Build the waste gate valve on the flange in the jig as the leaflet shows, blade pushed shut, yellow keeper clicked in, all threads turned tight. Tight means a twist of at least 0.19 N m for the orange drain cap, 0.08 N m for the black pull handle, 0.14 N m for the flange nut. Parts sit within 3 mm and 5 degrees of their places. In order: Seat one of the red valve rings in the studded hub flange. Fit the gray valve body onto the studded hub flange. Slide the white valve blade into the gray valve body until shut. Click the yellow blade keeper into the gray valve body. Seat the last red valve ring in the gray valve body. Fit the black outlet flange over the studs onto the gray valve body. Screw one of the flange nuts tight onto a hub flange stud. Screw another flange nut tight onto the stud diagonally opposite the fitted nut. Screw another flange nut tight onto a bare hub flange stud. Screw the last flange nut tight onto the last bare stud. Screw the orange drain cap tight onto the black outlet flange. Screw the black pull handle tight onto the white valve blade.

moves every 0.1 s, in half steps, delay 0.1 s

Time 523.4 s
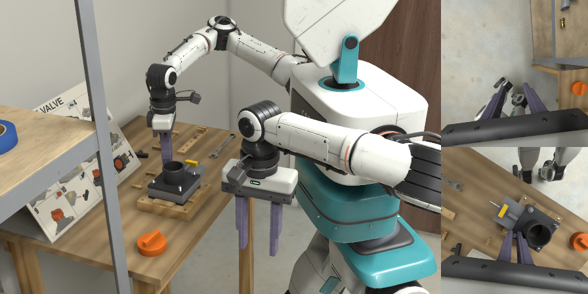C527 R461683570500600500476500403012e499606634 L516662455500600500407500537050e570591402

R502500501500614500500
R502500501500614500500
R502500501500614500500e502488497
R502500501500606500500
R502500501500566500500
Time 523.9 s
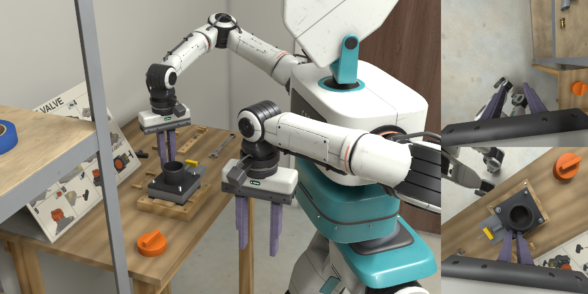C527 R461683570500600500403500476012e500603634 L516662455500600500407500537050e570591402

hold
hold
hold
R502500501500500500510
R502500501500500500507
hold
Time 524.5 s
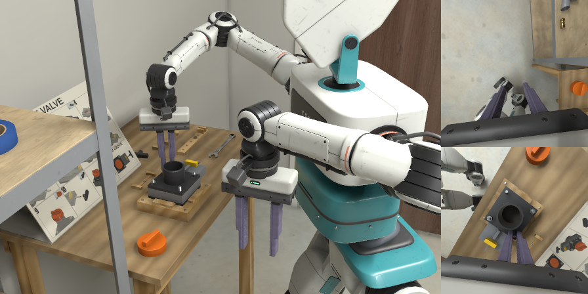C527 R461683570500600500400500496012e500603634 L516662455500600500407500537050e570591402

hold
hold
hold
R500500497500472500500
R500500497500426500500e499504502
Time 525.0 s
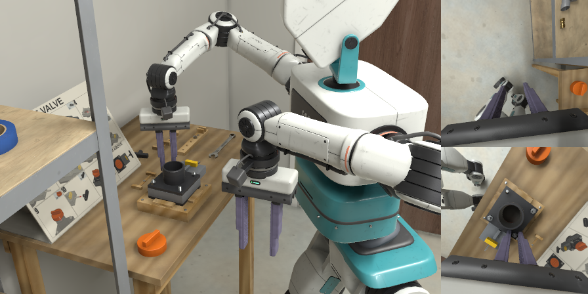C527 R462683570500600500401500487019e500603634 L516662455500600500407500537050e570591402

R500500500500396500500
R500500500500388500500e499508502
R499500502500386500500
R500500500500386500500
R500500500500386500500e497506500
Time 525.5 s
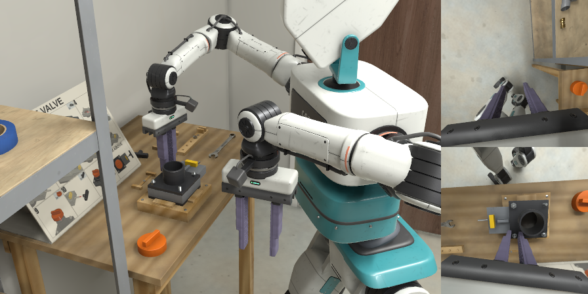C527 R462683570500600500462500408019e499606635 L516662455500600500407500537050e570591402

R500500500500386500500
R500500500500386500500
R500500500500386500500e498506499
R500500500502386501500
R500500500502386501500
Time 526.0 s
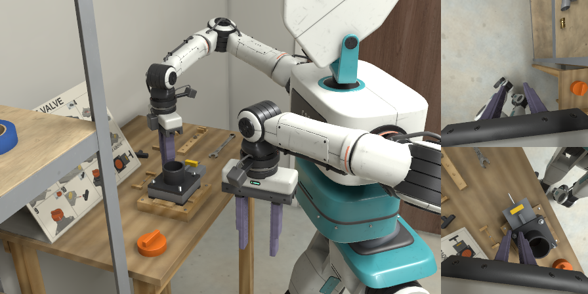C527 R462683570500600500564500423019e499608635 L516662455500600500407500537050e570591402

R500500500500386500500e499506502
R500500500500386500500
R500500500500386500500
R500502500500386500500e498504499
R499500502500386500500
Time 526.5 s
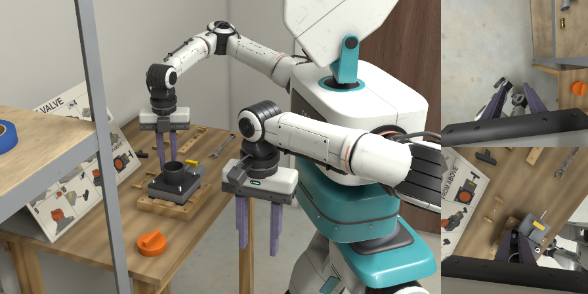C527 R462683570500600500598500522019e499610635 L516662455500600500407500537050e570591402

R500498500500386500500
R500500500500386500500e499506502
R500500500500386500500
R500500500500386500500
R500502500500386500500e502504504
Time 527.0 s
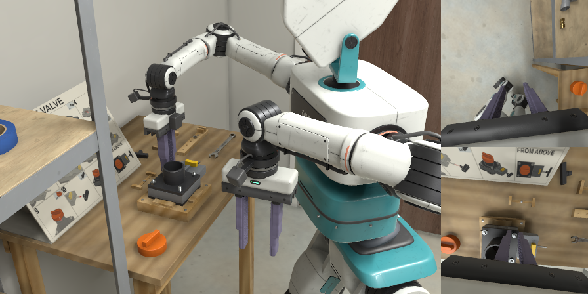C527 R462683570500600500526500597019e498612635 L516662455500600500407500537050e570591402

R500500500499386502500
R500500500500386500500
R500500500500412500500e500500500
R500500500500460500500
R500498500500490500481
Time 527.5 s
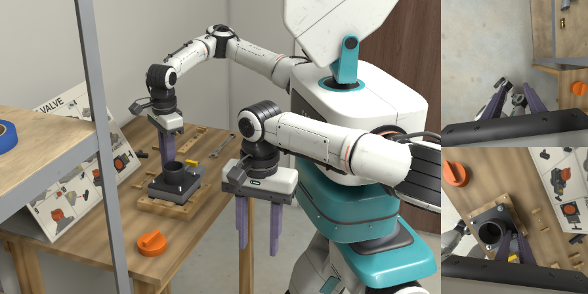C527 R461683570500600500446500584019e498612636 L516662455500600500407500537050e570591402

hold
hold
hold
hold
hold
R500500500500526500500
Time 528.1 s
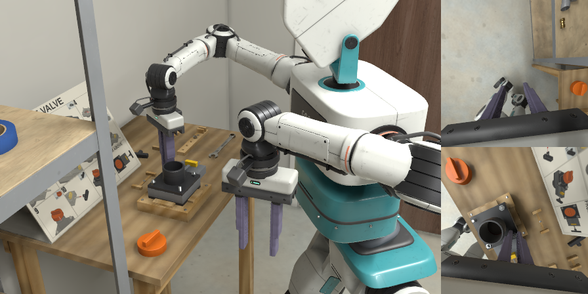C527 R462683570500600500445500584012e498612636 L516662455500600500407500537050e570591402

R500500500500572500500
R500500500500602500500
R500500500500612500500e501490498
R499502502500614500500
R499502502500614500500
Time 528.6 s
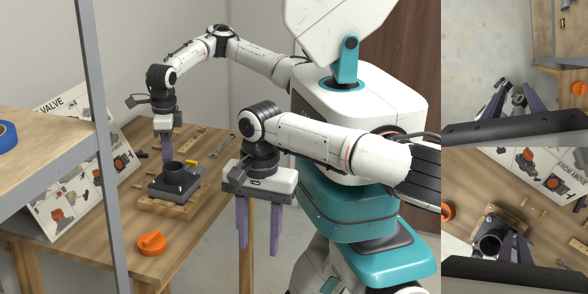C527 R462683570500600500521500598012e498611635 L516662455500600500407500537050e570591402

R499500502500612500500e501492498
R500500503500612500500
R500500503500614500500
R500500503500614500500e501492498
R500500503501612498500
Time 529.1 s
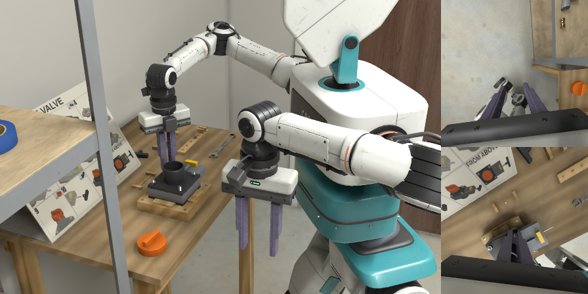C527 R461683570500600499596500527012e499610635 L516662455500600500407500537050e570591402

R500500503501612498500
R500500503501612498500e501492498
R502500504500612500500
R503500502500614500500
R503502502501614498500e499490494
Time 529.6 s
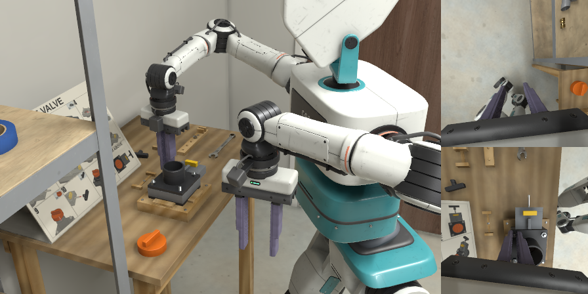C527 R461683570499600499570500428012e499609635 L516662455500600501407500537050e570591402

R503502502501612498500
R503500502501612498500
R503500502500612500500e502488497
R503500502500614500500
R504500501501614498500
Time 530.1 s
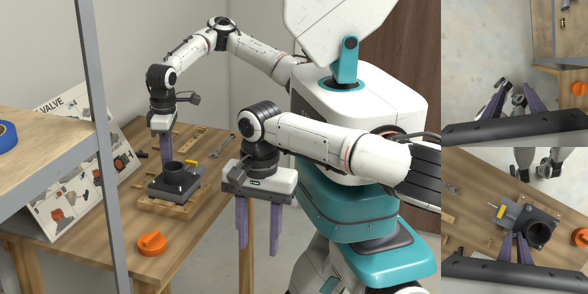C527 R461683570499600500469500405012e499606634 L516662455500600500407500537050e570591402

R503500500498612499500e501490496
R503500500500612500500
R503500500500612500500
R500500500500586500500e503490500
R500500500500542500500
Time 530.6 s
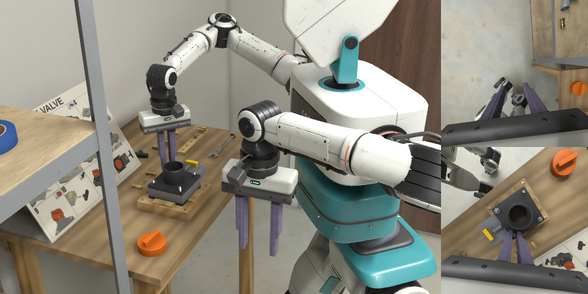C527 R461683570500600500402500479012e500603634 L516662455500600500407500537050e570591402

hold
hold
R500500500500502500510
R500500500500502500507
hold
hold
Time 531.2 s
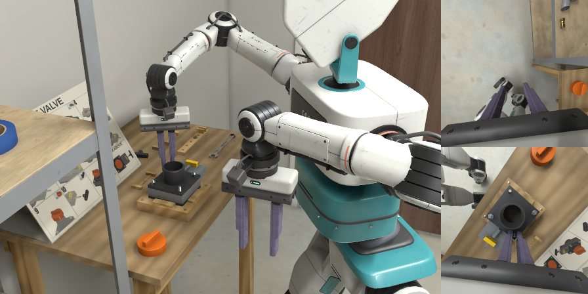C527 R462683570500600500401500490022e500603633 L516662455500600500407500537050e570591402

hold
hold
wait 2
R500484503500498500500
R502466514500492500500
R509460549500478500500
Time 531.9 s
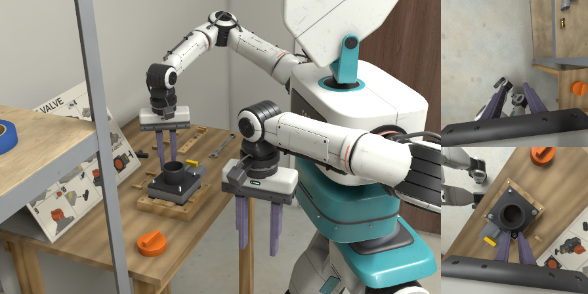C527 R462681571500600500401500489019e501602635 L516662455500600500407500537050e570591402

R517464585500464500503
R520474607500456500500
R522486618500452500500
R522498621501450498500
R524504622501452498500
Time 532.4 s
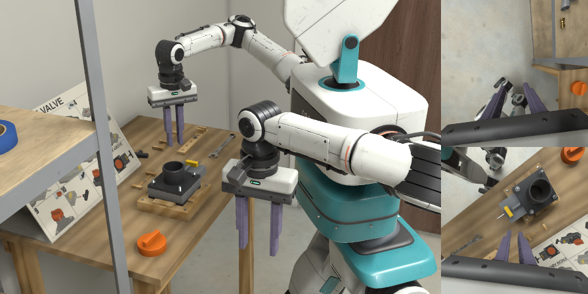C527 R466673597499600499412499453022e520615654 L516662455500600501407500537050e570591401

R524512622503452500500
R524516622503450500500
R522522621503450500500
R522530618503452500500
R519538612503454500500
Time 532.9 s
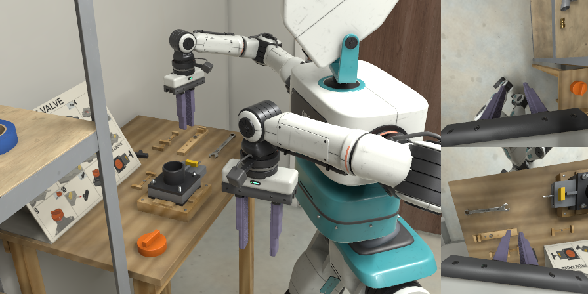C527 R472678630499600499443498418022e540632662 L516662455500600501407500537050e570591401

R517544598503458500500
R512544564503472500500
R504536531503486500500
R500522510
hold
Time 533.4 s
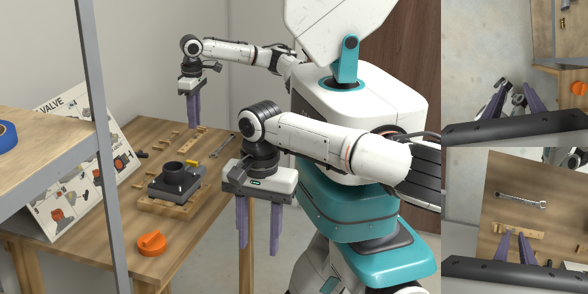C527 R476688648500600499467499406022e548638662 L516662455500600500407500537050e570591402

hold
hold
hold
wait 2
R500518500500506500500
R499534502500512500500
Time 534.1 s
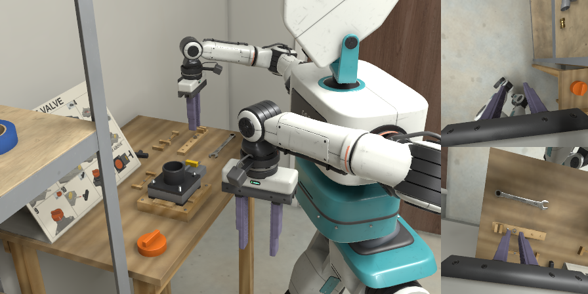C527 R476690648500600500465500406022e548638662 L516662455500600500407500537050e570591402

R500538503
R500534500500504500500
R500522500
hold
hold
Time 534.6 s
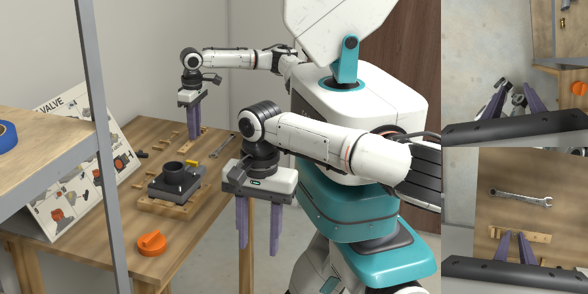C527 R476697648500600500461500408022e549638662 L516662455500600500407500537050e570591402

R500498500500500500478
hold
R500500500
hold
hold
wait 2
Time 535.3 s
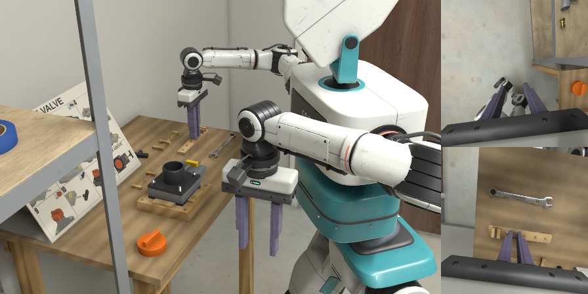C527 R476697648500600500461500408012e549638662 L516662455500600500407500537050e570591402

hold
R501482498
R501462496500494500500
R498452476500466500500
R497450453500434500500e478490499
R497452438500416500500e470488497
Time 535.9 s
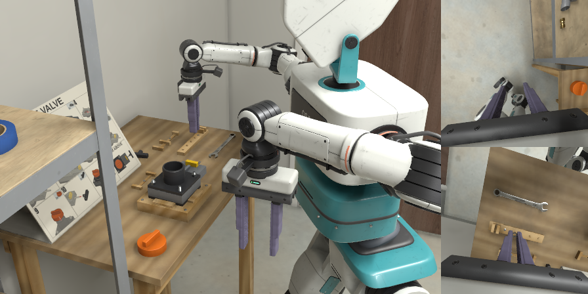C527 R475687643500600500486500401012e546636662 L516662455500600500407500537050e570591402

R496458432500410500500
R497466428501408498500
R496470425500408500500
R497472423498408499500
R497474423498408499500
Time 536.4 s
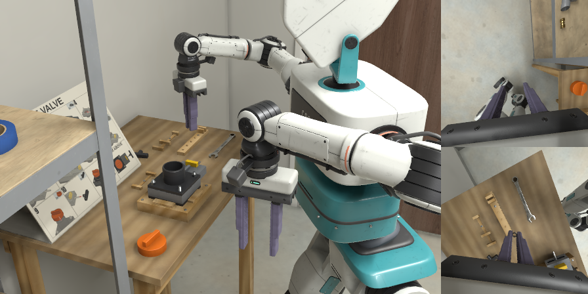C527 R475677622500600501568501426012e536629661 L516662455500600500407500537050e570591402

R496476422498410499500
R496478422498410499500
R496480422497408500500e456462479
R497482420497408500500e455458477
R497482420500410500500e450456470
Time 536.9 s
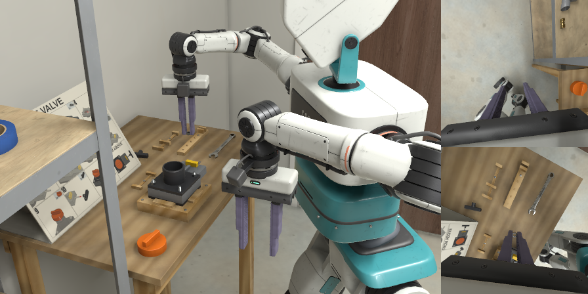C527 R474671601500600500600500506012e523618655 L516662455500600500407500537050e570591402

R497486420500410500500e449462467
R496486422497408500500e452466464
R497488420498408499500e451464459
R495488419498408499500e450464453
R495490419497408500500
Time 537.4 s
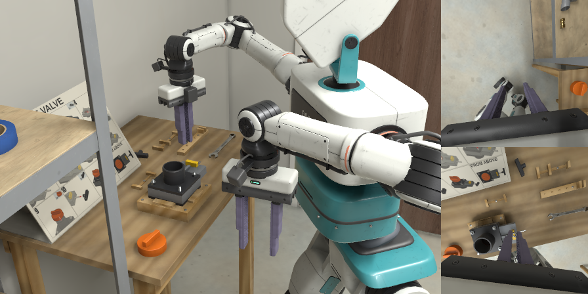C527 R473668578500600501559499581012e508607644 L516662455500600500407500537050e570591402

R497492420497410500500
R497494420499410502500
R495496419500408500500e455480439
R495498419500408500500e458482436
R497500420497410500500e461494439
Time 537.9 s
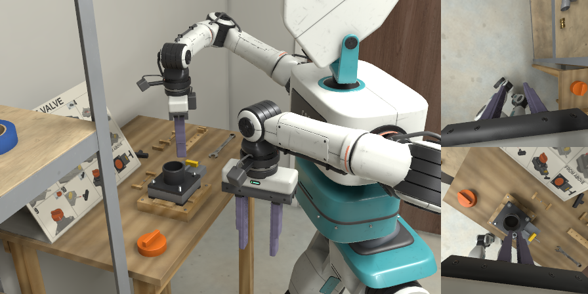C527 R472666556500600501475499597012e495602627 L516662455500600500407500537050e570591402

R497506428497416500500e466500442
R497514448498440499500
R498518469500466500500
R500512487499484502500
hold
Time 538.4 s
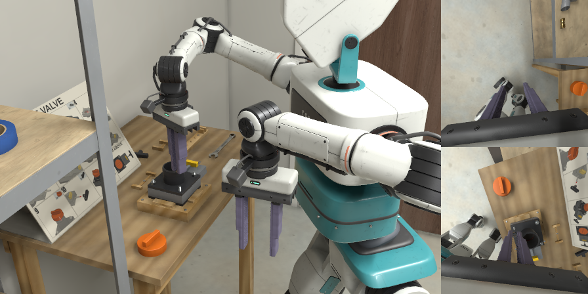C527 R471669543500600501432500574012e489603616 L516662455500600500407500537050e570591402

hold
hold
hold
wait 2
R500518500
R500536500
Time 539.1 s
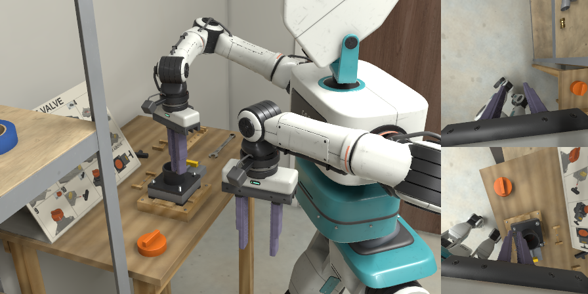C527 R471671543500600500432500574012e489603617 L516662455500600500407500537050e570591402

R500542500
R500538500
R500530500
R500520500
R500514500e500500500
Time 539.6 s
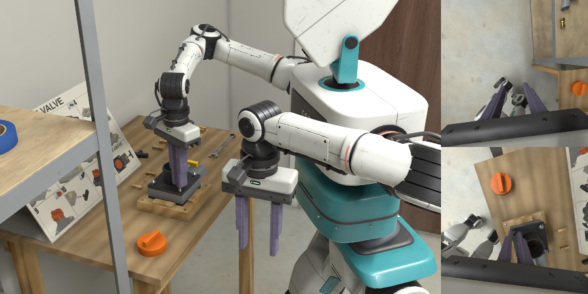C527 R471680543500600500432500574012e487608617 L516662455500600500407500537050e570591402

R500512500e500498500
R500508500
hold
hold
R500504500500546500500
R500504500500594500500e502490497
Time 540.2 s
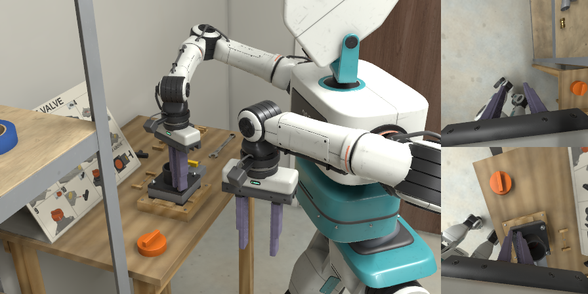C527 R471681543500600500436500577012e487607617 L516662455500600500407500537050e569591402

R500504500501610498500
R500504500500612500500
R500504500500612500500e504484498
R500504500500612500500
R499504502500612500500
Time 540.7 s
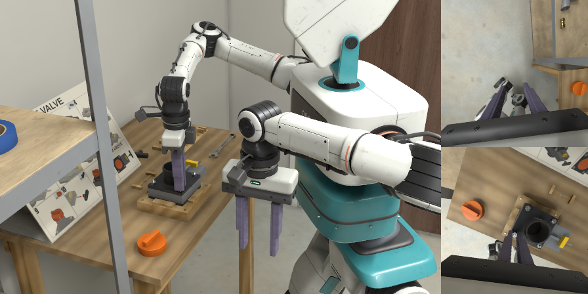C527 R471681543500600500534500594012e488604616 L516662455500600500407500537050e570591402

R499504502501612498500e504484495
R499504502501612498500
R499504502500614500500
R499504502500614500500e505482494
R499504502501612498500
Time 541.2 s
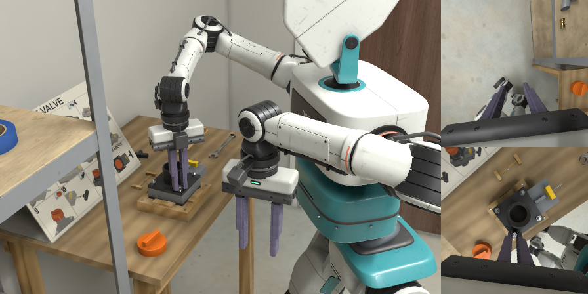C527 R471681543500600500599500516012e489599615 L516662455500600500407500537050e570591402

R499504502501612498500
R500504503500612500500e506480495
R500504503500612500500
R500504503501612498500e506480492
R500504503501612498500
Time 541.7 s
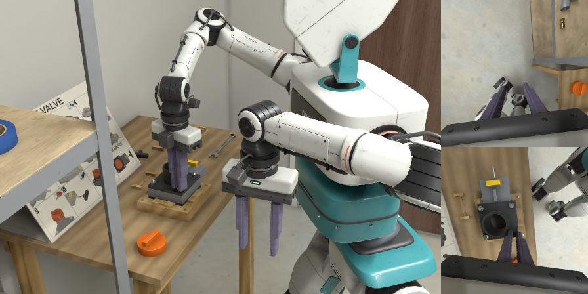C527 R471681543500600500562500422012e491594613 L516662455500600500407500537050e569591402

R500504503501612498500e507478490
R500502503501612498500
R502502501500612500500
R502502501500610500500e504494498
R502502501500610500500
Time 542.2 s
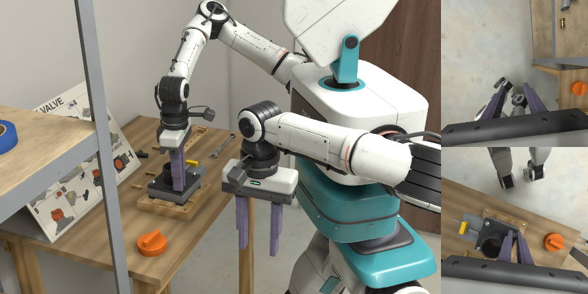C527 R471681543500600500461500408012e493590611 L516662455500600500407500537050e570591402

R502502501500610500500e499504502
R502502501500604500500
R502502501500564500500
R500502500500522500500
hold
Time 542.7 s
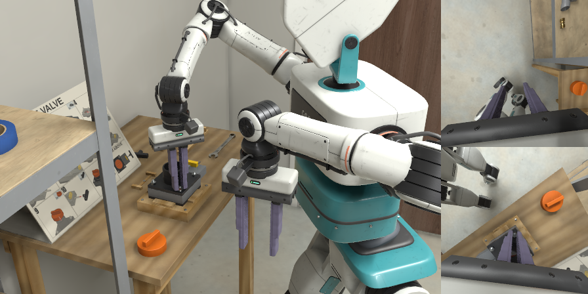C527 R471681543500600500407500464012e493589611 L516662455500600500407500537050e570591402

hold
R500502500500498500510
R500502500500498500507
hold
R500502500
R500500500500492500500
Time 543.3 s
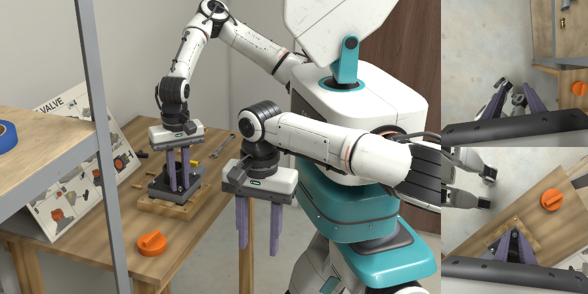C527 R471682544500600500406500465021e493589611 L516662455500600500407500537050e570591402

R500500500500452500500
R500500497500408500500
R501500498500388500500e491522508
R500500500500386500500
R500500500500386500500e494520508
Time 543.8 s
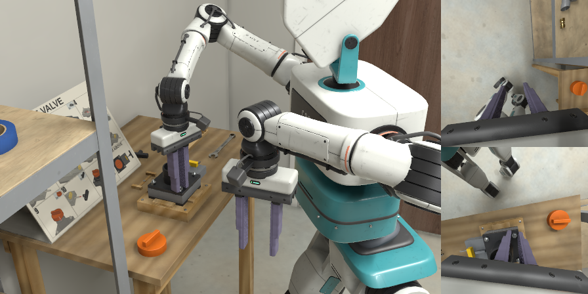C527 R471682543500600500450500413019e491595613 L516662455500600500407500537050e570591402

R500500500501386498500
R498500499500386500500e494518505
R499502502500386500500
R502500501500386500500e495516504
R500500500500386500500
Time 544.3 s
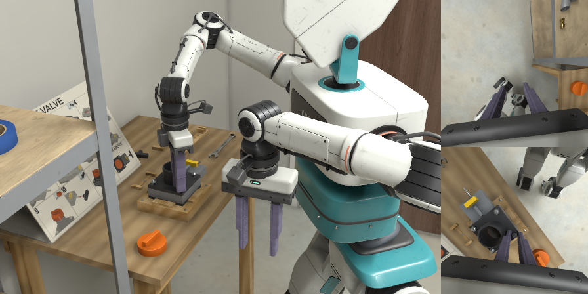C527 R471682543500600500554500416019e489600615 L516662455500600500407500537050e570591402

R500500500500386500500
R500502500500386500500e496514502
R500502500500386500500
R500500500500386500500
R500500500500388500500e497508500
